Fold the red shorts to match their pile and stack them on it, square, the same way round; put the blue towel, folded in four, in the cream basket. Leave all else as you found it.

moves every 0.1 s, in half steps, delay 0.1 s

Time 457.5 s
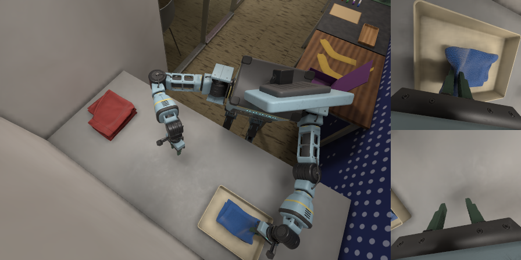C565 R479746331498598481437514577046e455695414 L583764228463593502426469560010e642712293

L510528493501502504500
L510528493
L506526497501500501500
L506528497501500501500
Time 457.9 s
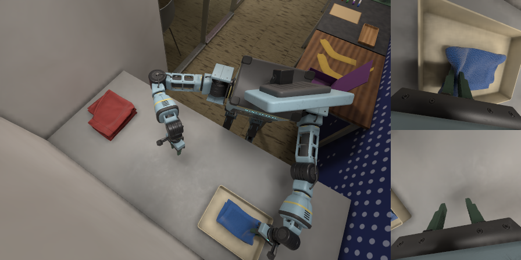C565 R479746331498598481437514577046e455695414 L585770226461592503427467561010e639713294

L504526499
L503518500
L503512500e476494505
Le477490503
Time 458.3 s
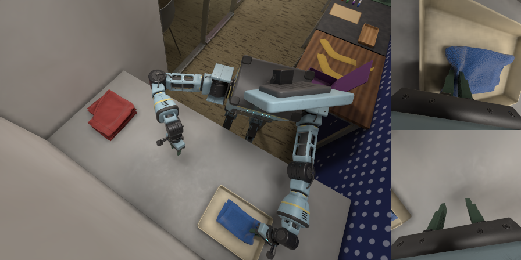C565 R479746331498598481437514577046e455695414 L586775226461592504428467560010e636714295

hold
hold
hold
hold
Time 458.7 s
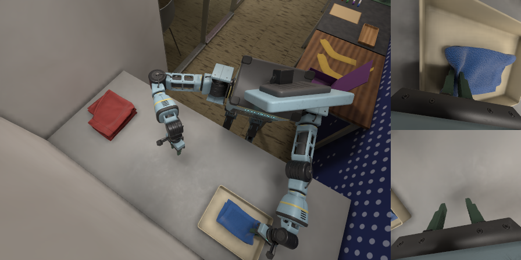C565 R479746331498598481437514577046e455695414 L587776226461592504428467560010e633712296

L499500501500500500512e492496500
hold
hold
hold
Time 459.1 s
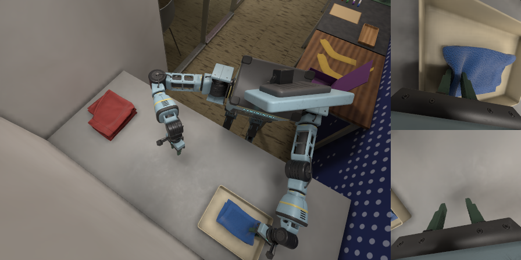C565 R479746331498598481437514577046e455695414 L586776226461592504428467560022e632712296

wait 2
L500498500500500500514
L501496499
L501494499e508504497
hold
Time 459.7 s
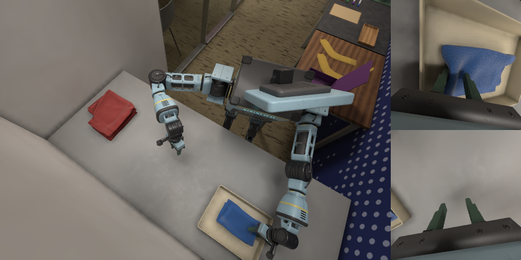C565 R479746331498598481437514577046e455695414 L587775226461592504428467560036e632712296

L503498500
L504494499
L508484497
L514474497
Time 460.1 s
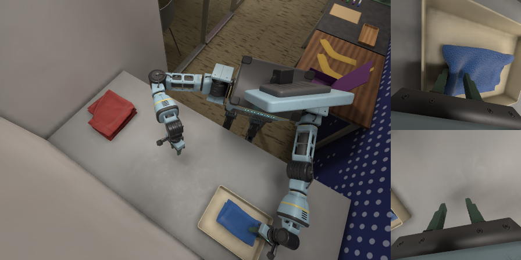C565 R479746331498598481437514577046e455695414 L587774226461592504428467560036e634712295

L520464497
L518452498
L514446503499500499500
L511446508499498496500e542492491
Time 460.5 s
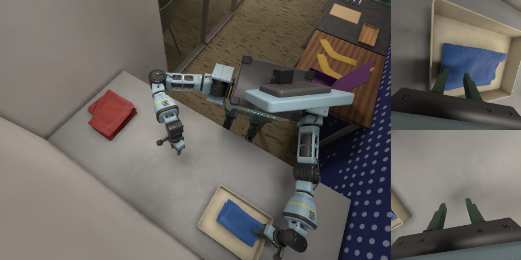C565 R479746331498598481437514577046e455695414 L591765225461592503427467560036e643714294

L507450513498496490500
L503450517497494489500
L500452523496494487500
L497452525496494487500e524486495
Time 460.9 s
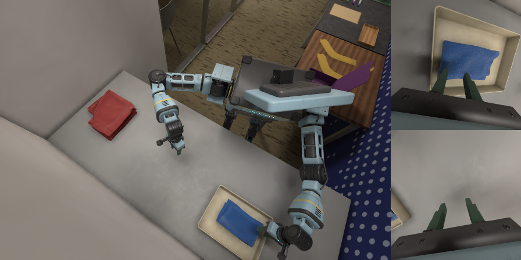C565 R479746331498598481437514577046e455695414 L592754228467595500423473559036e650712292

L492452531497494489500e517480494
L488454536497496489500
L484454540497496489500
L478456546497494489500
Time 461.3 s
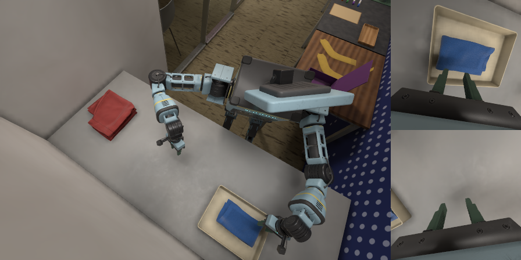C565 R479746331498598481437514577046e455695414 L590744235476597496419482556036e654709291

L477460544496494490500
L476468538497496492500
L481478531498498493500
L488486521
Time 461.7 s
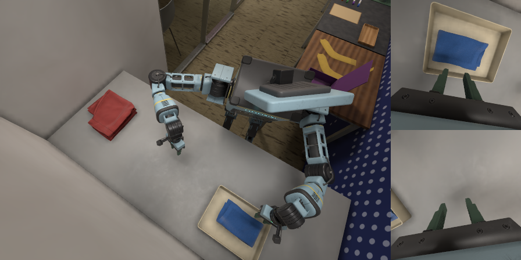C565 R479746331498598481437514577046e455695414 L585736244483598493416489553036e653707291

L493492510500500497500
hold
L499500501
hold
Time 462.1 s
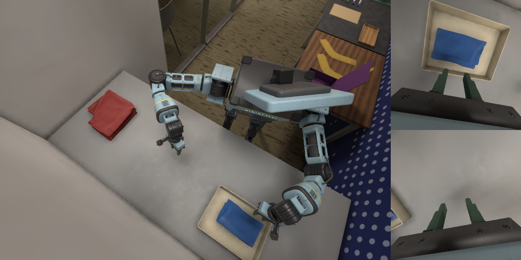C565 R479746331498598481437514577046e455695414 L584735246485599493416491553036e651706291

hold
hold
hold
hold
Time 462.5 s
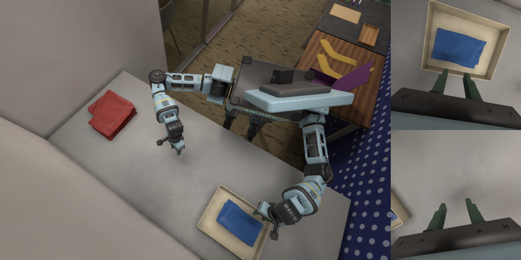C565 R479746331498598481437514577046e455695414 L584735246485599493416491553036e651706291

hold
hold
hold
hold
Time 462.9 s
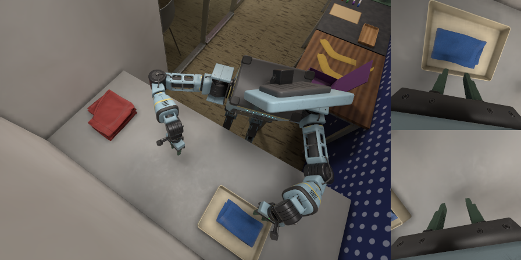C565 R479746331498598481437514577046e455695414 L584735246485599493416491553036e651706291

done
